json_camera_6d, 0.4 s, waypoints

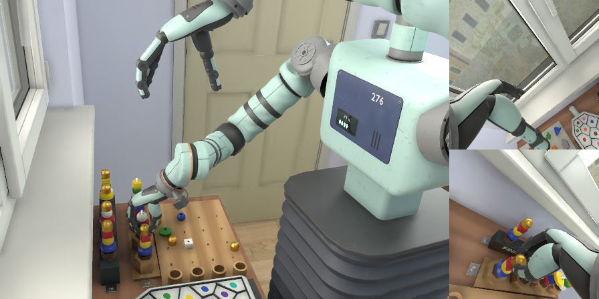R -177 175 917, -7 90 44, -98 -13 12, 15, tips 12 26 104, 20 53 105, 5 53 105. L -58 -85 548, -8 89 45, 92 -11 37, 81, tips 13 10 103, 18 -89 104, 3 -90 105. Base. Camera 705, 8 -89 -45
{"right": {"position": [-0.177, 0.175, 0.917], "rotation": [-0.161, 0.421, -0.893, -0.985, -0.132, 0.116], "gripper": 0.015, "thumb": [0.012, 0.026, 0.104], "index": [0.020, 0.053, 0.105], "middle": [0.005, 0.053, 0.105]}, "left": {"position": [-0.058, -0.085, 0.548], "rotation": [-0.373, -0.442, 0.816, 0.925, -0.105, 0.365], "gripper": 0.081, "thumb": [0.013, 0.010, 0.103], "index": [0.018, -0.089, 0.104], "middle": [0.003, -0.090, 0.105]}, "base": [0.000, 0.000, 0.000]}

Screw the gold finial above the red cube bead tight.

{"right": {"position": [-0.176, 0.176, 0.916], "rotation": [-0.432, 0.379, -0.819, -0.899, -0.255, 0.356], "gripper": 0.000, "thumb": [0.014, 0.040, 0.100], "index": [0.018, 0.045, 0.102], "middle": [0.005, 0.047, 0.102]}, "left": {"position": [-0.058, -0.085, 0.547], "rotation": [-0.372, -0.442, 0.816, 0.925, -0.105, 0.365], "gripper": 0.081, "thumb": [0.013, 0.010, 0.103], "index": [0.018, -0.089, 0.104], "middle": [0.003, -0.090, 0.105]}, "base": [0.000, 0.000, 0.000]}
